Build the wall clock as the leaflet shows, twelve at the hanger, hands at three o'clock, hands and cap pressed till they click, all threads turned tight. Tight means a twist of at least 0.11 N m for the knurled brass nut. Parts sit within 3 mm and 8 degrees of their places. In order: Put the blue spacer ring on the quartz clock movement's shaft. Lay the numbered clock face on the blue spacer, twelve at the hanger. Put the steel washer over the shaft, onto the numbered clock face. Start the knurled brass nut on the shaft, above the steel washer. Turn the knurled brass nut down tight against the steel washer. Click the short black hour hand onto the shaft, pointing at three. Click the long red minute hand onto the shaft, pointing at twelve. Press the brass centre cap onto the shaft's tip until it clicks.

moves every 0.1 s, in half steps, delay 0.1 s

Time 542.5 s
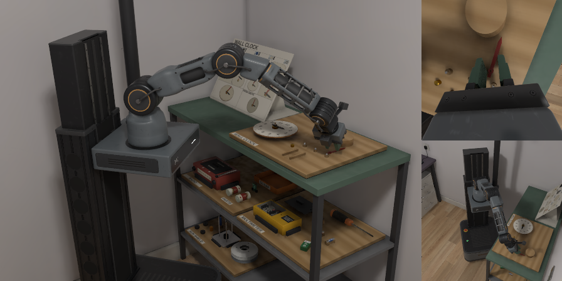C523 R597676655533580550583500445025e508596646

R492516505
R496516502500500498500
R498512502
hold
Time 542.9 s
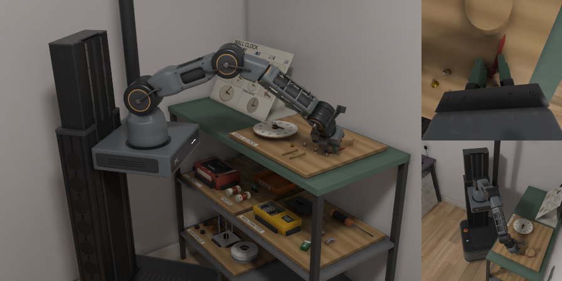C523 R596679656533580550583500445025e508596646

hold
R500504500500500502475
hold
hold
hold
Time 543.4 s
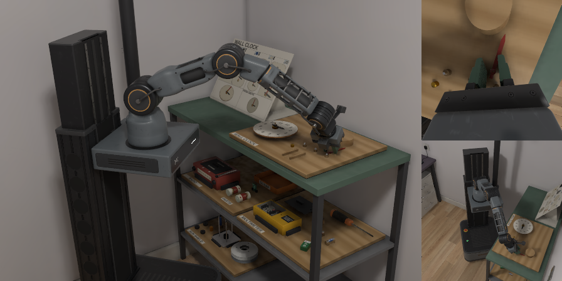C523 R596679656533580550583500444025e508596646

hold
hold
hold
hold
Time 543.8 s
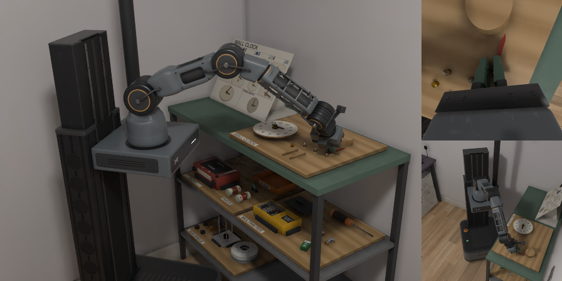C523 R596679656533580550583500444010e508596646

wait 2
R500480502
R496456506500500498500
R480434523502500496500
R459430547502502496500
